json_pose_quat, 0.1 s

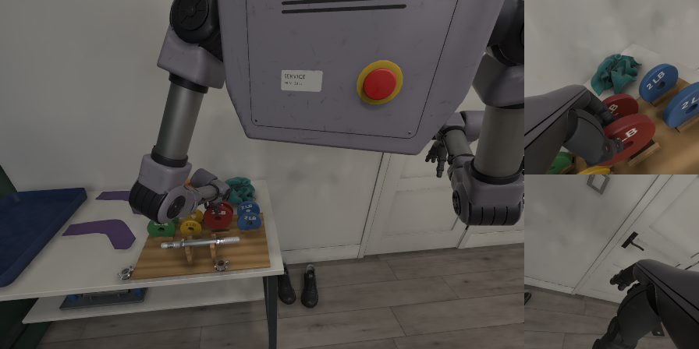R 531 -362 1147, 0 0 -100, 100 0 0, 96, tips 15 -12 123, 26 105 124, 5 106 125, -16 106 122, -40 102 103. L 302 423 945, -6 -2 -100, -93 -37 6, 11, tips 15 -34 124, 22 -60 125, 5 -60 125, -12 -59 122, -30 -56 110. Base. Camera -405 -18 1590, 82 28 -51, 31 -95 -2
{"right": {"position": [0.531, -0.362, 1.147], "rotation": [0.000, -0.707, -0.707, 0.000], "gripper": 0.096, "thumb": [0.015, -0.012, 0.123], "index": [0.026, 0.105, 0.124], "middle": [0.005, 0.106, 0.125], "ring": [-0.016, 0.106, 0.122], "little": [-0.040, 0.102, 0.103]}, "left": {"position": [0.302, 0.423, 0.945], "rotation": [0.023, 0.826, -0.562, -0.020], "gripper": 0.011, "thumb": [0.015, -0.034, 0.124], "index": [0.022, -0.060, 0.125], "middle": [0.005, -0.060, 0.125], "ring": [-0.012, -0.059, 0.122], "little": [-0.030, -0.056, 0.110]}, "base": [0.000, 0.000, 0.000]}

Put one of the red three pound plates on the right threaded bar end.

{"left": {"position": [0.303, 0.424, 0.968], "rotation": [0.019, 0.799, -0.601, -0.016], "gripper": 0.000, "thumb": [0.020, -0.068, 0.107], "index": [0.020, -0.039, 0.116], "middle": [0.005, -0.050, 0.121], "ring": [-0.011, -0.052, 0.119], "little": [-0.030, -0.057, 0.110]}}
